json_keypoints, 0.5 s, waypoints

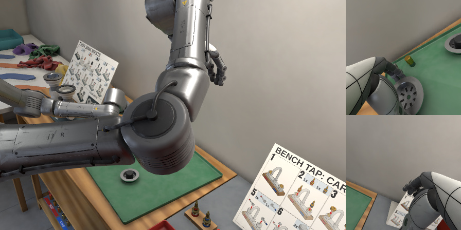R 668 -141 489, 0 0 -100, 100 0 0, 104, tips 9 -10 133, 25 112 135, 7 113 135, -11 113 131. L 689 332 30, 2 0 -100, -95 -33 -2, 83, tips 11 -2 134, 26 -101 136, 7 -102 135, -11 -44 64. Base. Camera 239 -785 843, 42 75 -51, 88 -46 5
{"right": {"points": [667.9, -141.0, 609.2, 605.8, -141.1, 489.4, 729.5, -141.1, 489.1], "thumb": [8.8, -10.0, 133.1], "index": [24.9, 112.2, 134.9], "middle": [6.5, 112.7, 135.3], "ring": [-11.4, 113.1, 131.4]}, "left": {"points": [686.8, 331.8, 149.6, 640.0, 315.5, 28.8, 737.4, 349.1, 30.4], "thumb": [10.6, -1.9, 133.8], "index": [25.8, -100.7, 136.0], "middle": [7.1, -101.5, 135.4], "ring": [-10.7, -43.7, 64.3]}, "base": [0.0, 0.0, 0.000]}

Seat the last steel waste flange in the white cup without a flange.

{"right": {"points": [667.8, -140.6, 609.3, 605.7, -140.8, 489.4, 729.4, -140.7, 489.2]}, "left": {"points": [686.3, 332.0, 211.7, 646.6, 318.2, 91.0, 729.8, 346.9, 92.5], "thumb": [10.8, -10.5, 134.5], "index": [25.5, -97.5, 136.0], "middle": [6.9, -97.5, 135.4], "ring": [-10.7, -45.2, 61.3]}, "base": [-0.1, 0.1, 0.000]}
